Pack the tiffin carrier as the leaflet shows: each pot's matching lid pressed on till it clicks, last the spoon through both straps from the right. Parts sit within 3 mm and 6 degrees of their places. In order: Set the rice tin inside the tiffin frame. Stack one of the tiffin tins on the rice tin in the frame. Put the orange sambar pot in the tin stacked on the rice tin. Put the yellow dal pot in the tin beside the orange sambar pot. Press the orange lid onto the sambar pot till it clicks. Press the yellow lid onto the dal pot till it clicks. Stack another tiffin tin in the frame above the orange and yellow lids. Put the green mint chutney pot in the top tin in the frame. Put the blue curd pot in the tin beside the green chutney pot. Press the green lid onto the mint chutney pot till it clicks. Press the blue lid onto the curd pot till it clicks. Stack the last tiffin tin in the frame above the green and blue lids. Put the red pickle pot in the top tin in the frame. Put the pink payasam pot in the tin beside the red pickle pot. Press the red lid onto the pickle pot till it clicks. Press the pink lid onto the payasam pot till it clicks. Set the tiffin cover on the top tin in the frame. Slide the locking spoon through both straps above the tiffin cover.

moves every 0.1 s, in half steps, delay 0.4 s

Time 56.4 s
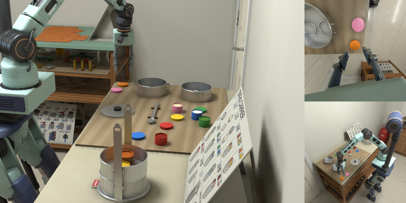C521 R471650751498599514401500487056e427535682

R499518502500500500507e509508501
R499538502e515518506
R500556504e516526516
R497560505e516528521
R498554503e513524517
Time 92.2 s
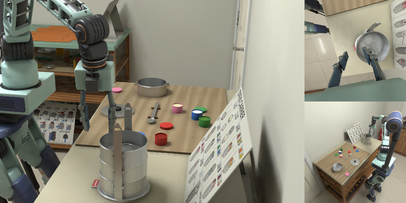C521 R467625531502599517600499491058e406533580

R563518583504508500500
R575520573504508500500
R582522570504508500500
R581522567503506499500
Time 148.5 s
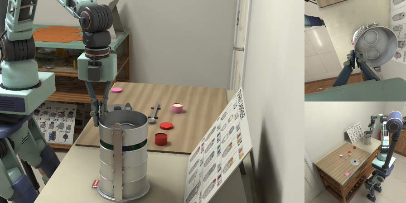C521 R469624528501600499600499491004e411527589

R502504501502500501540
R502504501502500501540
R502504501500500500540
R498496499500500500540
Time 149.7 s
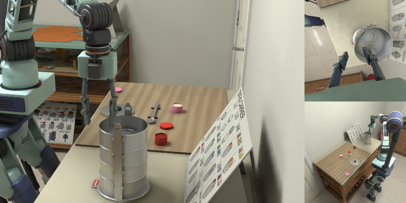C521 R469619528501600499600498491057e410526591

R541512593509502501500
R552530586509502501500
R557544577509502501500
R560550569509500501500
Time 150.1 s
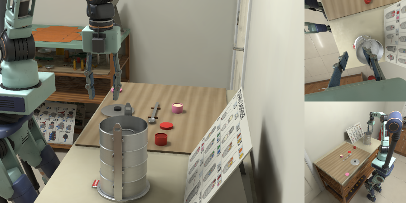C521 R471606542502600502600498491057e407520599

R562554565508500498500
R560554564508502498500
R562556565508502498500
R562554565507502500500
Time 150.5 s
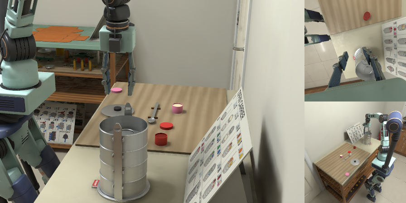C521 R482611561502600508599499489057e410520603

R562556565507502500500
R559554562508502498500
R554556559
R551558552504500498500
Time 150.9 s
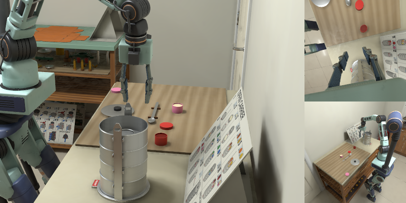C521 R496624577502599515599500488057e422526601

R537556540
R523550525
R511538513
R506524506
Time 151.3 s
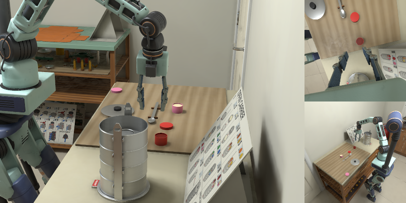C521 R507635589502598520599500487057e429531600

R501512503
hold
hold
R501500498
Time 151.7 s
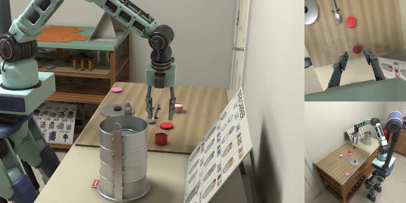C521 R513646595503598520599500487057e436536600

hold
hold
hold
R501516498
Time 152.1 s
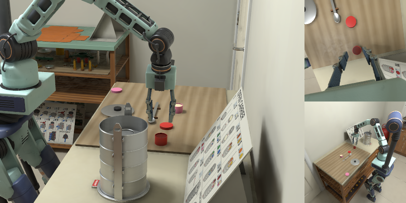C521 R513647596503598520599500487057e436537600

R503536495
R504554493
R504560493
R502552497
R501542498500500500500
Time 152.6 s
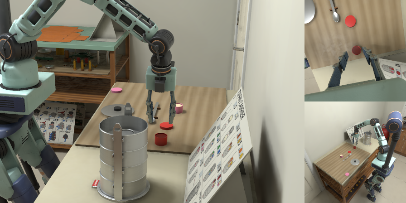C521 R513650595503598520599500487057e437537599

R498530499
R500520500
hold
R500502500
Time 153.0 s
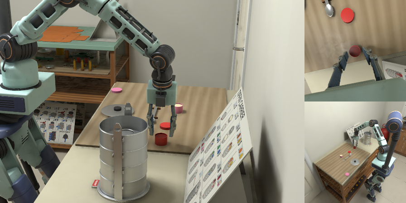C521 R514661594503598521599500487057e441543597

hold
hold
R500500500500500500481
hold
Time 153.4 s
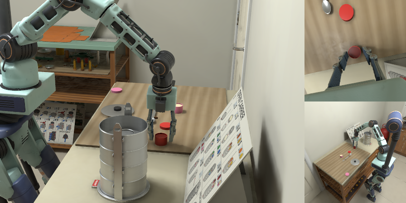C521 R514665594503598521599500487057e442546596

hold
hold
hold
hold
R500490500
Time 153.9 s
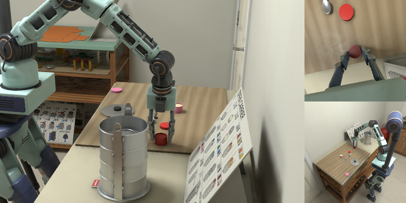C521 R514665594503598521599500487043e442545596

R500472500
R500446500
R500422500
R497408494
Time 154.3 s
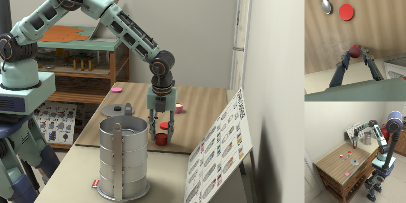C521 R514665594503598521599500487042e442546596

R492404486
R486406471
R479412453
R472424440
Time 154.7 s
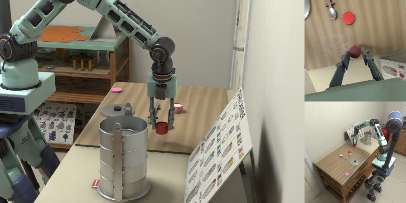C521 R514649594503598520599500487042e437538598

R467432428
R465436424
R465440424
R465438424500502500500
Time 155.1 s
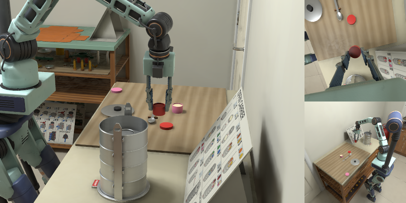C521 R510632586503598520599500487042e431533599

R465438424
R465438424
R463440423
R463440423
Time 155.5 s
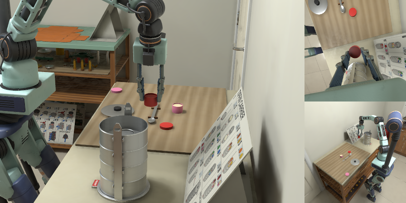C521 R503618570503598521599500487042e425531595

R465440424
R464454422
R464480419
R469516434
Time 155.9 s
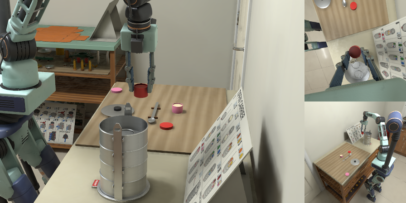C521 R495604553503598521599500486042e422532591

R482550460
R493564484
R499560497
R500548500
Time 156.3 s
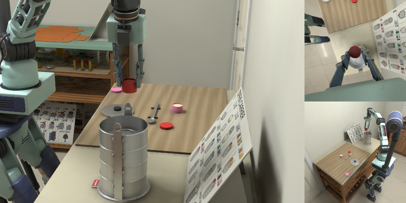C521 R488597536503598521599500486042e422538583

R500532500
R500518500
R500506500
hold
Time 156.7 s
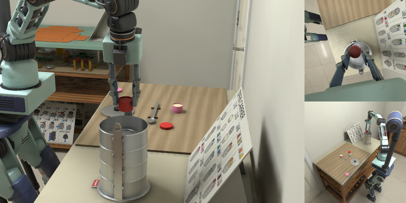C521 R486609533503598521599500486042e421541580

hold
hold
hold
R500516500
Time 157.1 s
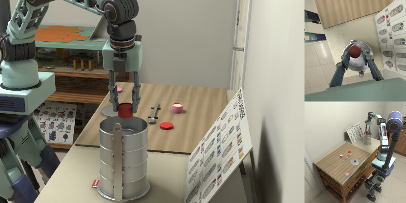C521 R486613533503598520599500486042e421541579

R501536498
R499548497
R498550499
R500542500
R500532500
R500522500
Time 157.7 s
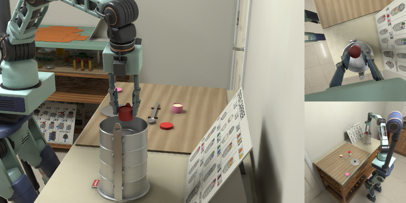C521 R486616533503598521599500486042e421541579

R500514500
R500508500
hold
hold
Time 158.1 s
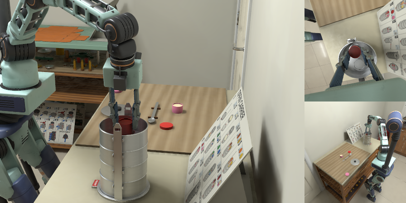C521 R486626532503598521599500486042e421542578

R500502500500500500514
R500500500
hold
R500496500
R500480500
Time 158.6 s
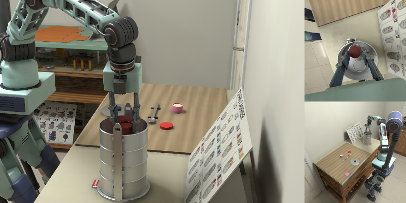C521 R486627532503598520599500486042e422543577

R501458503
R503432511
R504418525
R508424555497500501500
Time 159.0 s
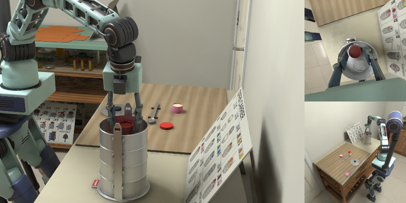C521 R486627532503598520599500486056e421543578

R512446583495500501500
R519470599495500501500
R525488605495500501500
R531506603495500501500
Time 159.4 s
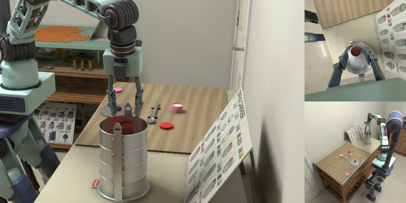C521 R487612536503598520599500486056e420536584

R533520602495500501500
R535530599495500501500
R536534594495500501500
R537534593495498501500
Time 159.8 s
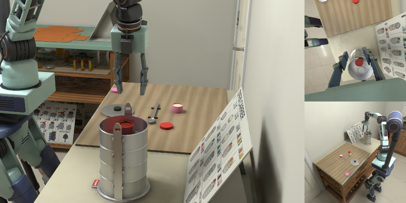C521 R491607558503599515599500486056e417525597

R537536595495498501500
R539536596493500500500
R537536595493500500500
R538536598495500501500
